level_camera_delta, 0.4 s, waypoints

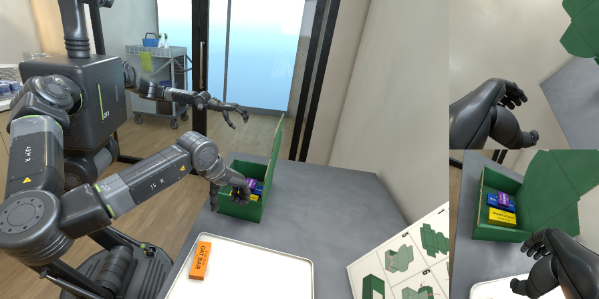R 24 431 561, 0 100 0, 77 0 64, 50, tips 15 15 125, 21 80 125, 4 79 126, -13 80 122, -27 82 109. L 93 410 1156, 58 79 -20, -74 62 26, 54, tips 15 -12 124, 21 -81 125, 4 -82 125, -12 -82 122, -28 -84 109. Base. Camera 557, 2 43 90, 100 -5 0

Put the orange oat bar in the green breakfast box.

R465506422500557500501t500500500i500500500m500499500r500500500l500500500 L500500500500500500501t500500500i500500500m500500500r500500500 B500500500
